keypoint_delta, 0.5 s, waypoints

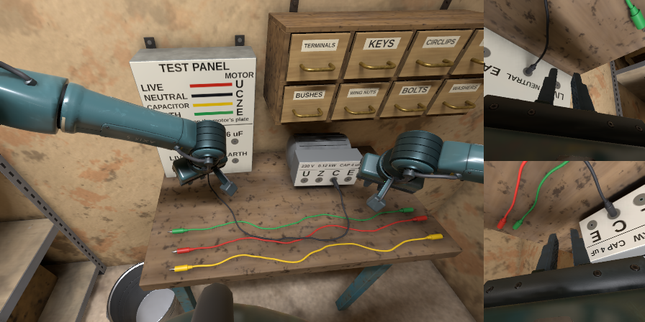R 333 411 378, 22 86 46, -90 0 44, 21. L -121 412 403, -30 86 42, -82 0 -58, 24. Base. Head -6 41. Camera 512, 0 66 75, 100 0 0

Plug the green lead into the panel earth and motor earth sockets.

R558510515536500429577500459 L498510455478501417430501450 B500500500 E501500
